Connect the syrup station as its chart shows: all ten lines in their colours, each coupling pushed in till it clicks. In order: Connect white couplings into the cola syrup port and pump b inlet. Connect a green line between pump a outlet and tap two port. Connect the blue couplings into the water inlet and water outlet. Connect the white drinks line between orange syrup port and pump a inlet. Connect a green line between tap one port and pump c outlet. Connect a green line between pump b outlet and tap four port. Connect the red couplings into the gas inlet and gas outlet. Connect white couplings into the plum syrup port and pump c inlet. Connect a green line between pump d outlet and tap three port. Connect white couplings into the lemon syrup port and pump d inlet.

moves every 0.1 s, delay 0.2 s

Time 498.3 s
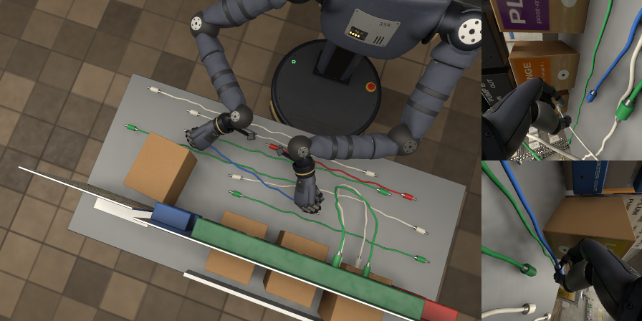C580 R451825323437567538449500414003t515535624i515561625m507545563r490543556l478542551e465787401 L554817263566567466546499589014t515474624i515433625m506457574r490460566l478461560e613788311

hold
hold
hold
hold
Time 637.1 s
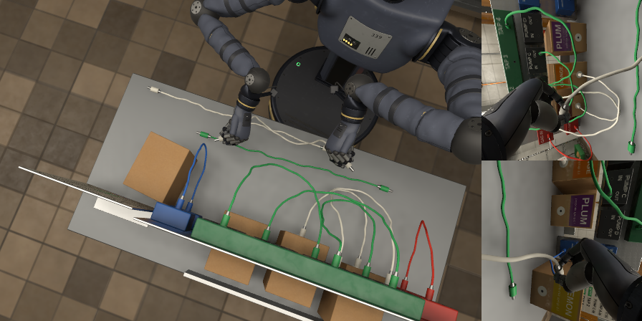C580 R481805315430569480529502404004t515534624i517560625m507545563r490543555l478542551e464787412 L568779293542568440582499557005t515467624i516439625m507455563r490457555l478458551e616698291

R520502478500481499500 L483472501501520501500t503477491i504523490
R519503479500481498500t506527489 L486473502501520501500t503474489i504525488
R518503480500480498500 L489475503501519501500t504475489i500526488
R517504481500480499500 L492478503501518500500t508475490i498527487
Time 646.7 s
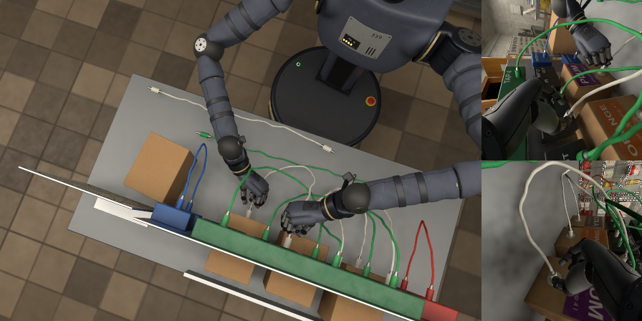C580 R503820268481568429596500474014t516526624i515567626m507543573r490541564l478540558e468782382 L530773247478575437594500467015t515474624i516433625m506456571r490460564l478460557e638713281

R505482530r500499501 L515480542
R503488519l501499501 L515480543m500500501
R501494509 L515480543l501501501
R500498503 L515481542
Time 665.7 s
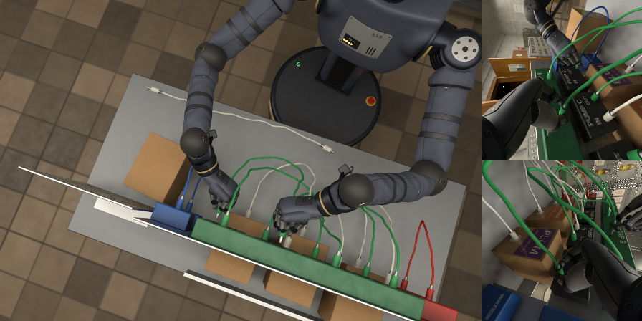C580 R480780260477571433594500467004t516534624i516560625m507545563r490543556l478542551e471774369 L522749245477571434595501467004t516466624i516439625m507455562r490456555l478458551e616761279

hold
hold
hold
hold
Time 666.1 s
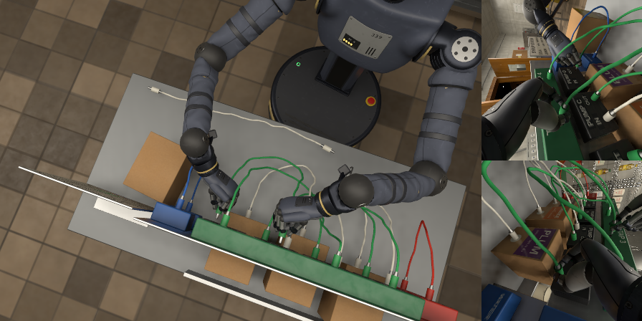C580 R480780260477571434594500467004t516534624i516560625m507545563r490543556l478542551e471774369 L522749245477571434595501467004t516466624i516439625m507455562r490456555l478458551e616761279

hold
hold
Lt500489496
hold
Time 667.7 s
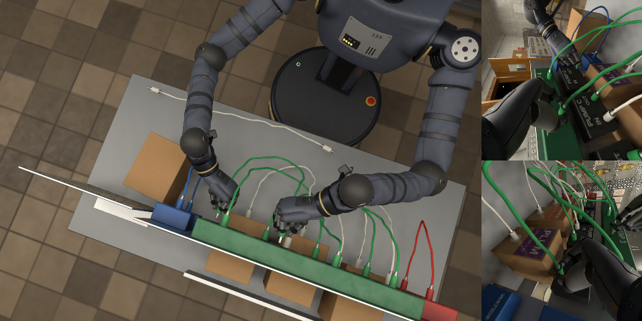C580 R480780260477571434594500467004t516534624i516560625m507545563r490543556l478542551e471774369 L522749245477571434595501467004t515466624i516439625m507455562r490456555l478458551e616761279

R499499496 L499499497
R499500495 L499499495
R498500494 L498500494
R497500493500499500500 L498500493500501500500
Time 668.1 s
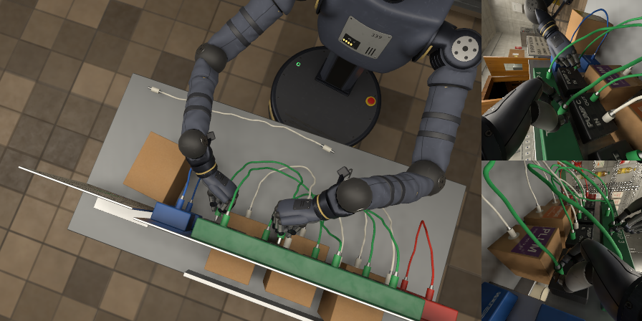C580 R479779258477569431595500469004t516534624i516560625m507545563r490543556l478542551e471774368 L521749244478574437595500467004t515466623i516439625m507455562r490456555l478458551e614759279

R498500493500498500500 L498500492500502500500t501488496i501513495
L498500493t500485495i502516494
R499500496 Lt500482494i503518493
L500501498t500492497i501506498
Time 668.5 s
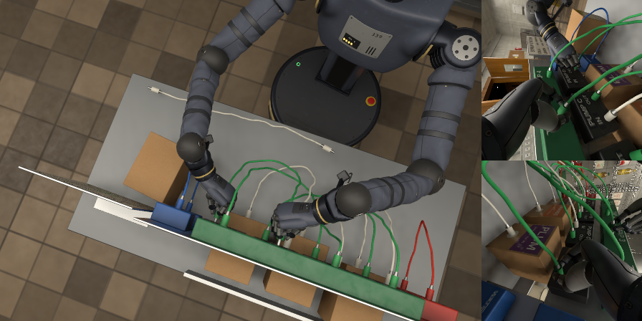C580 R478779256478569431595500470004t517534624i516560625m507545563r490543556l478542551e473773366 L520749242477575438594500466004t517466623i516439625m507455562r490456555l478458551e613758279

Lt501489496i502509497
Lt499504503i499495503m500501512r500503511l501503509
hold
Lt499502502i498498502
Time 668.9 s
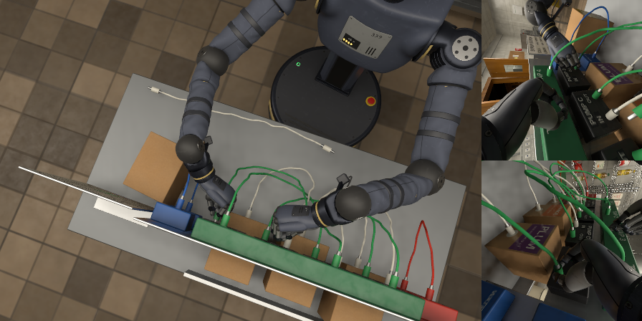C580 R478779255479569431596500470004t517534624i516560625m507545563r490543556l478542551e473772365 L520749241477575437594500466000t516458621i517447622m507455562r490456555l478458551e613758279

R500500500 Lt499498501i499501501
Lt500496500i500503500
Li501505500
Lt500498500i501505500
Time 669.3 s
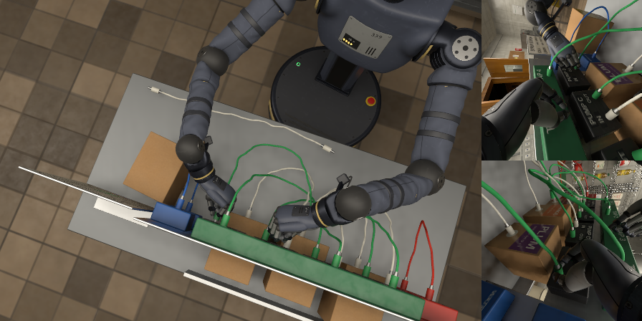C580 R478779255479569431596500470004t517534624i516560625m507545563r490543556l478542551e473772365 L520749241477575437594500466000t515460624i516443625m507456574r490460566l479461560e613758279

Rt501528488 Lt500496499i500504499
Lt501484494i502515493m500500498r500500498l500499498
Lt501487496i502511496m500500497r500500497l501500497
Lt501494498i501504498m500500497r500500497l501500497
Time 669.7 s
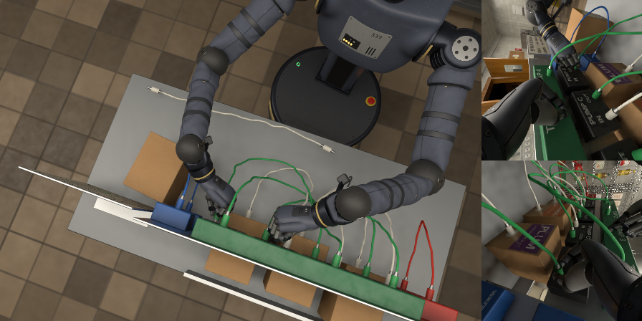C580 R478779255478569431596500470004t517534624i516560625m507545563r490543556l478542551e473772365 L520749241477575437594500466000t515459625i516447626m507456574r490459566l479461560e613758279

Li501503499m500500497r500500497l501500497
Lt501496498m500500497r500500497
Lm500500497l500499499
Lr500499499
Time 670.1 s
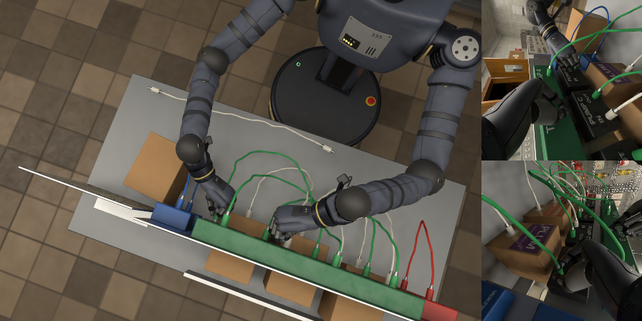C580 R478779255478569431596500470004t517534624i516560625m507545563r490543556l478542551e473773365 L520749241477575437594500466000t515457624i517446626m507456571r490460563l479461556e613758279

hold
hold
hold
hold
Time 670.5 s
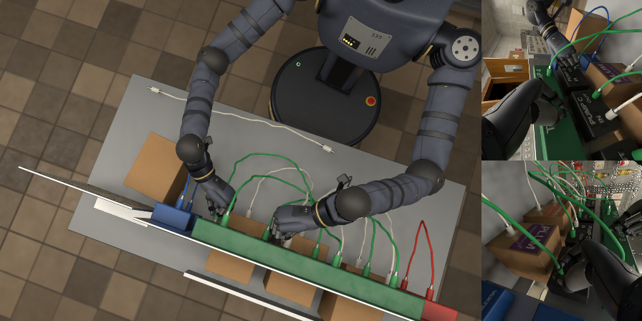C580 R478779255478569431596500470004t517534624i516560625m507545563r490543556l478542551e473773365 L520749241477575437594500466000t515457624i517446626m507456568r490459561l479460555e613758279

Lt501496499
Li501504499
R500500499t501530487i505470486 Lt500497499
R499501495500498500500t501532486i505469485
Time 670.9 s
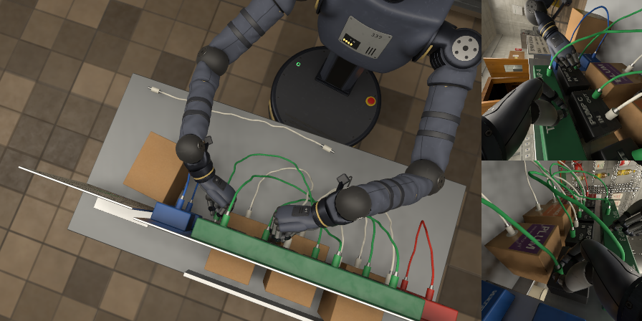C580 R478779255478569431596500470004t517534624i516560625m507545563r490543556l478542551e473772365 L520749241477575437594500466000t515457624i517446626m507456568r490459561l479460555e613758279

R497501491500496500500i506469484
R495501490500496500500
R495502490500496500500
R495501490500496500500
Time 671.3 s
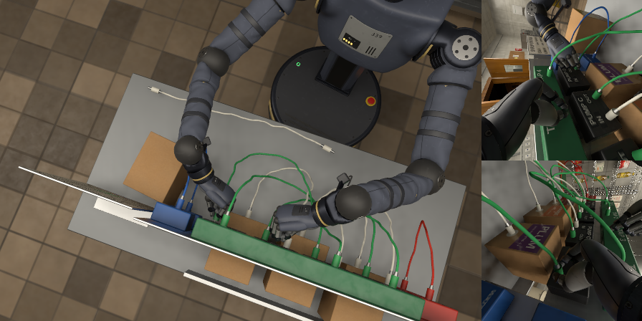C580 R478779255481569430596500473004t517534624i516560625m507545563r490543556l478542551e473771364 L520749241477574437594500466000t515458624i517447626m507456568r490459561l479460555e613758279

R495501490t501532485
R497502489499501500500
R498502488499503500500
R498503489499503500500
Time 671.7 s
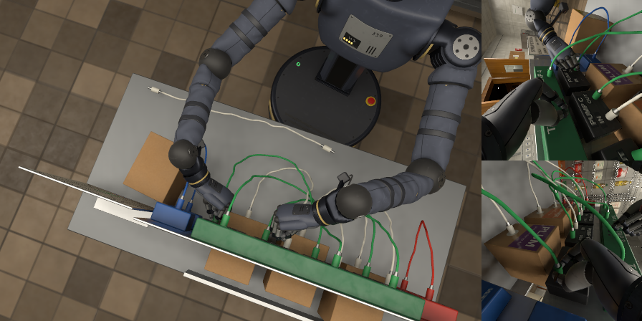C580 R477779254485570430598500479003t519534624i516560625m507545563r490543556l478542551e475769361 L520749242477574437594500466000t515458624i517447626m507456568r490459561l479460555e613758279

R498504490 Li500503499
R499503496500504500500
R501502501500506500500
R502502501
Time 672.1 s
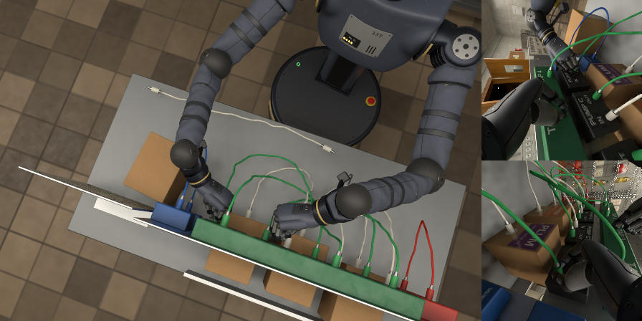C580 R477779253483569430597500476003t521535624i516560625m507545563r490543556l478542551e475769361 L520749242477574437594500465000t515458624i517447626m507456568r490459561l479460555e613758279

R502501501
Rt501532485
hold
R501501500500501500500t501526489i505474489 L500500500
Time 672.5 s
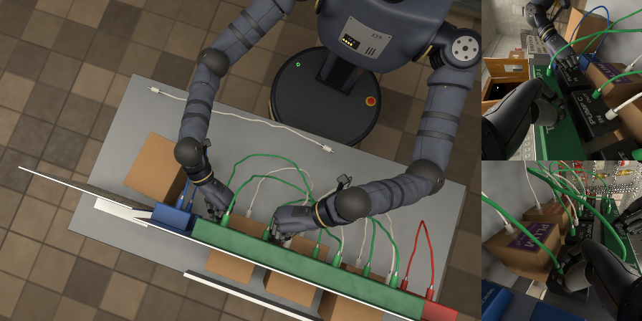C580 R478779254479569431596500471003t518534624i516560625m507545563r490543556l478542551e473771363 L520750241477575437594500466000t515458624i517446626m507456568r490459561l479460555e613758279

Rt500510497i502490497 Lt501501499i500499499m500500501r500500501l500500501
R501501500t500499500i500501500 Lt500510500i499491500m500500504r500500502l500500502
Rt500498500i500502500 Lt500517500i498485500m500500506r499500503
Rt500498500i500503500 Lr500500502l500500502
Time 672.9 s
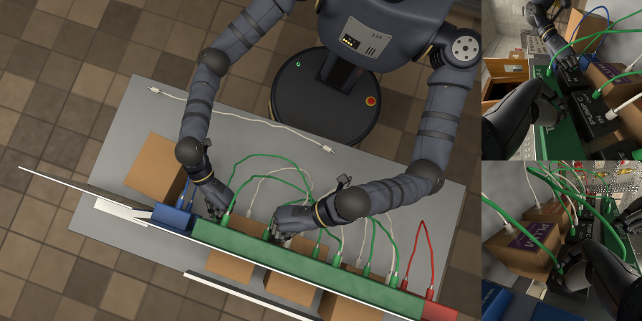C580 R478779254478569431595500470004t519534624i515561625m507545563r490543556l478542551e473772364 L520750241477575437594500466000t515458624i517446626m507456568r490459561l479460555e613758279

Rt500497500i499504500 Lr500500502l500500502
Rt499495500i500505500m500500503r500500503l500499501 Lr500500502
Rt498496500i500503500m500499507r500500504l501498505 L501499500
Rt498498500m500499504r500499503l500498504 Lt500500501r500501501l500501501
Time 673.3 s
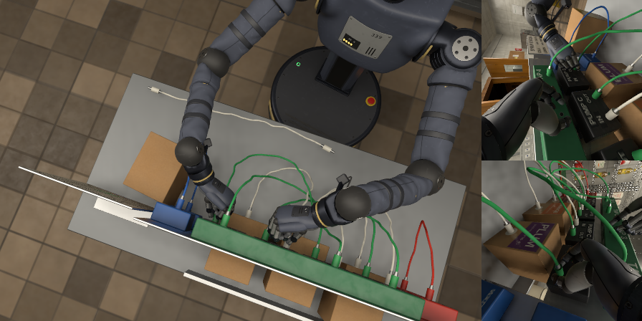C580 R478779254478569431595500470010t518530624i515565625m507545563r490543556l478542551e474772364 L520750241477575437594500466016t515475624i515432626m507456574r490459564l479460558e613758279

Rt498499500m500498505r500498506l501499506
R500499501m500499504 L500499501t500499500
R503494510m500499504r500500502l501499504 L503494509
R507488521r500500502l500500502 L507488518500499500500
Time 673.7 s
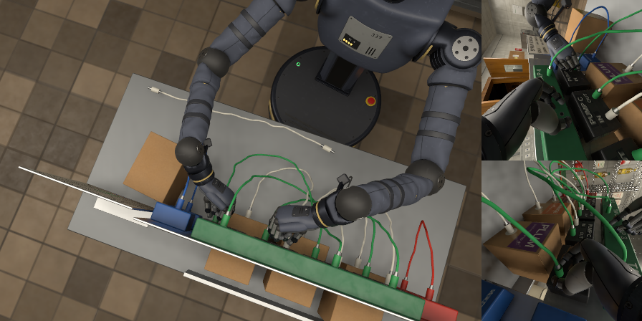C580 R478779254478569431595500470014t516526624i515567625m507543570r490541563l478540557e474772364 L520749241477575437594500466016t515475625i515431626m507456574r490460566l478461559e613758279

R509483530500501500500m500501502l500500501 L510482526
R511480535 L510480530500499500500
R513480537r500499501 L512481534500499500500
R514480539 L513484538500499500500
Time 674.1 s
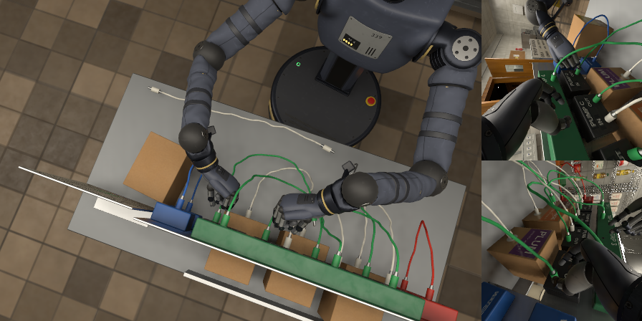C580 R481774263477569431595500469014t516526624i515567625m507543573r490541565l478539559e470773370 L523744249477574437594500466016t515474624i515431626m507456574r490460566l478461559e615757279

R515480541 L515486541
R515479543 L515487543
R515479544 L515488544
R515479543 L515488544
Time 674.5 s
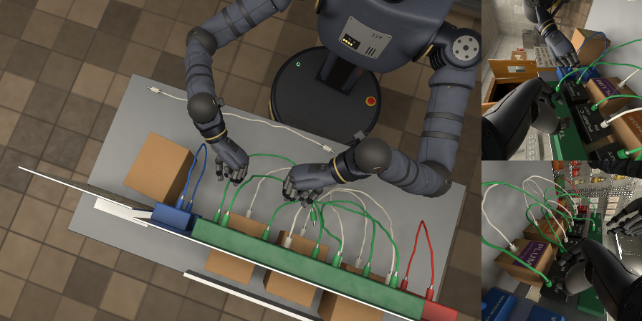C580 R487765280477569431595500469014t516526624i515567625m507543574r490540566l478539559e464774381 L529737266478574437595500467016t515474624i515431626m507456574r490460566l478461559e617755278

R514480540 L514489541
R513482537 L513491537
R511485530 L511492531e498486499
R508488523e494491514 L508494524e503482497
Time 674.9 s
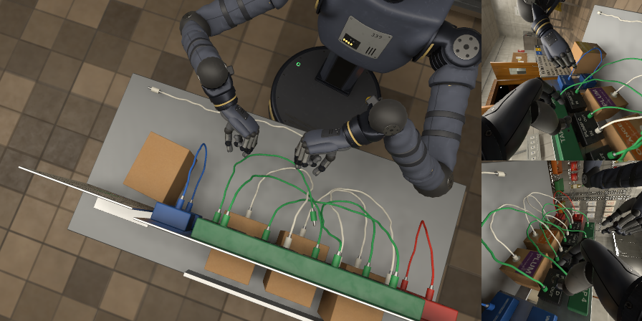C580 R493756299477569431595500469014t516526624i515567625m507543574r490540566l478539559e460772391 L535732284478574436595500468016t515474624i515431626m507456574r490460566l478461559e616752278

R504493513 L504496513e505486498
hold
L500501500
L500501499
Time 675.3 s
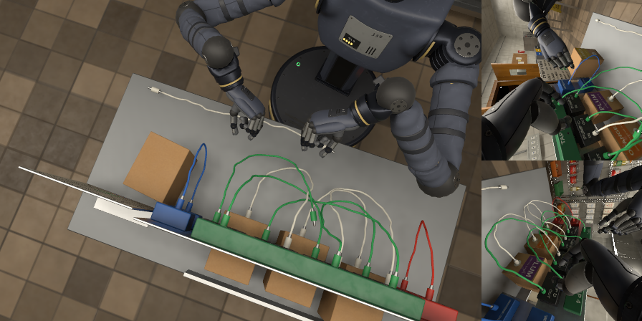C580 R496752307477569431595500469014t516526624i515567625m507543574r490540566l478539559e457769397 L538730293478574436595500468016t515474624i515431626m507456574r490460566l478461559e616746277

hold
hold
hold
L500499501
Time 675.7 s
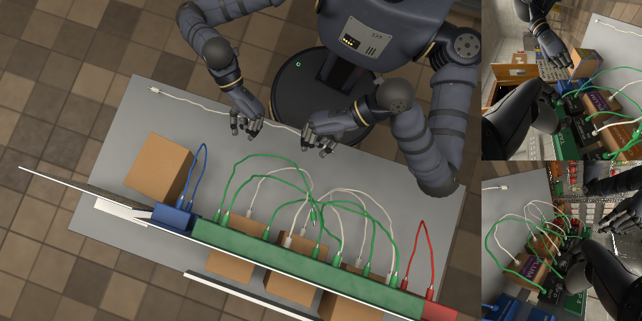C580 R496752307478569431595500469014t516526624i515567625m507543574r490540566l478539559e457769397 L538730292478574437595500468016t515474624i515431626m507456574r490460566l478461559e616745277

hold
hold
hold
B496500500
B486500500
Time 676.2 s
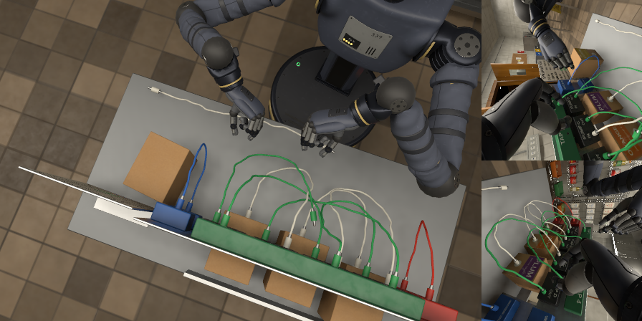C580 R496752307478569431595500469014t516526624i515567625m507543574r490540566l478539559e457769397 L538730293478574437595500467016t515474624i515431626m507456574r490460566l478461559e616745277

B474500500
B470500500
B478500500
hold
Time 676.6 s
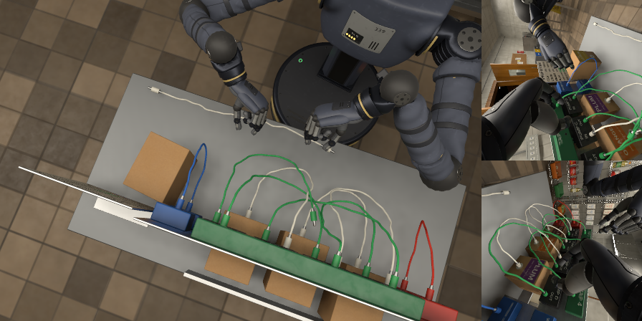C580 R499753313478570432595500469014t516526624i515567625m507543574r490540566l478539559e460769402 L541730298478575437595500468016t515474624i515431626m507456574r490460566l478461559e619745282

hold
hold
hold
hold
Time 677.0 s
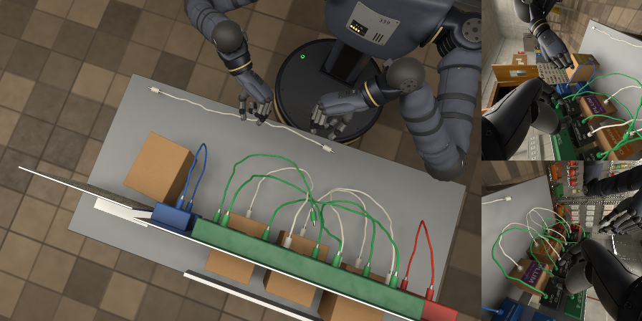C580 R501752317478569431595500469014t516526624i515567625m507543574r490540566l478539559e463769407 L544730303478574437595500467016t515474624i515431626m507456574r490460566l478461559e622745287

hold
hold
hold
hold
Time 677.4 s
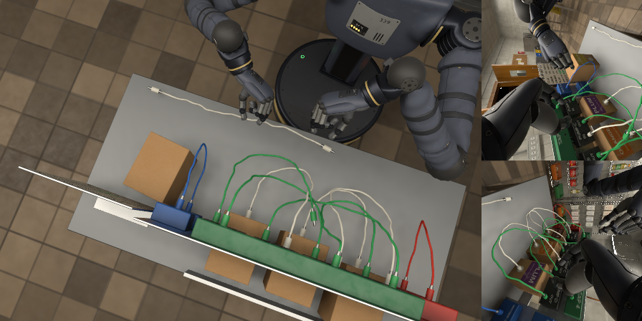C580 R502752317478569431595500469014t516526624i515567625m507543574r490540566l478539559e463769407 L544730303478574437595500468016t515474624i515431626m507456574r490460566l478461559e622745287

hold
L499517500502494500500
L496537498504488500500i499499500
L495550497505484500500
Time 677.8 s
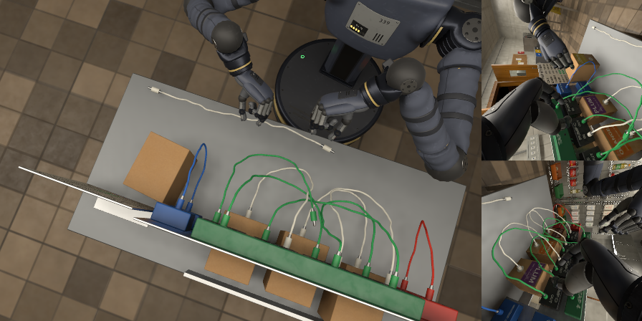C580 R501752317478569431595500469014t516526624i515567625m507543574r490540566l478539559e462769407 L544730302479574437595500468016t515474624i515431626m507456574r490460566l478461559e622745287

L495554498505482500500i500499500
L495555498505482500500
L495555498505482500500
L495554497505483500500
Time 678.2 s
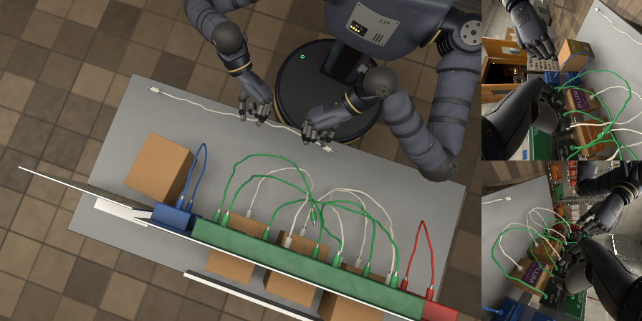C580 R501752316478569431595500469014t516526624i515567625m507543574r490540566l478539559e462769407 L542752301494579439600502493016t515474624i515431626m507456574r490460566l478461559e622755288

L496552495505484500500
L497548492504486500500
L498545490503488500500
L499542488503490500500
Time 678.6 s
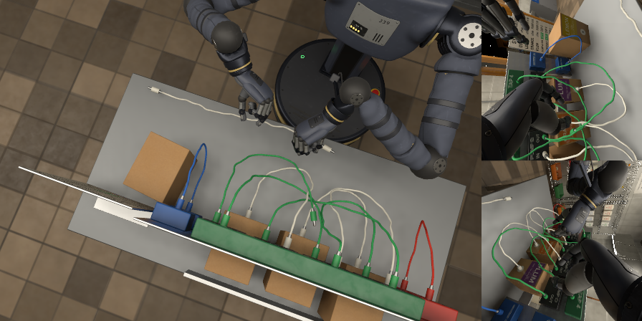C580 R501752316478569431595500469014t516526624i515567625m507543574r490540566l478539559e462769407 L541776300509584446598501518016t515474624i515430626m507456574r490460566l478461559e621768291

L500539486503492501500
L500532487502494501500
L501525489501495500500
L501514494
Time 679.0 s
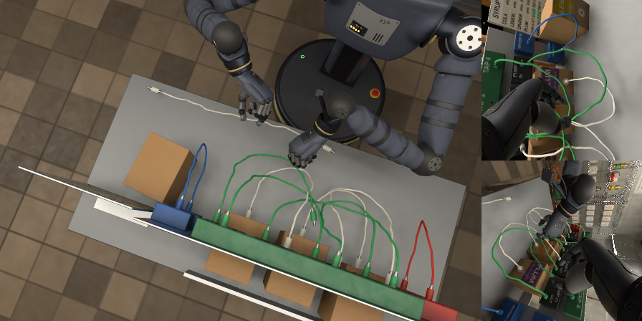C580 R501752316478569431595500469014t516526624i515567625m507543574r490540566l478539559e462769407 L540793294516586452595500531016t515474624i515430626m507456574r490460566l478461559e624778295

hold
hold
hold
L501507496t500498500i500503500
L503515492t501493499i501508498m500500498r500500498l501499499
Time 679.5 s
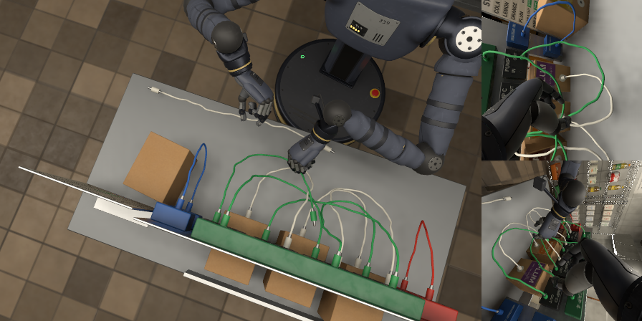C580 R501752316478569431595500469014t516526624i515567625m507543574r490540566l478539559e462769407 L541799292517586453594500535016t515474624i515430626m507456574r490460566l478461559e626781296

L504519489t500498500i500503500m499500500r500500501l501500500
L504519489t501493498i501507498m500500498r500500499l500500499
L504518490t500500501i500499500m500500501r500500501l500500501
L503516492t501493498i501506498m500500499r500500499l500500499
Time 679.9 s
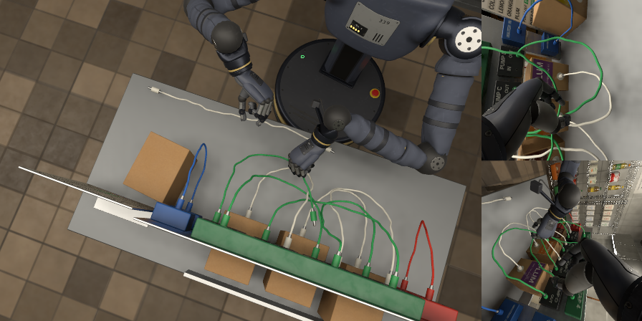C580 R501752316478569431595500469014t516526624i515567625m507543574r490540566l478539559e462769407 L542804289517586453594500535009t515470624i516436625m506456573r490460565l479461559e629783296

L502510495t499501501i499498501m500500502r500500501l500500501
Lt500494498i500506499m500500499r500500498l500500499
Lt499502501i499496501m500500501r500500501l500500501
Li500498501
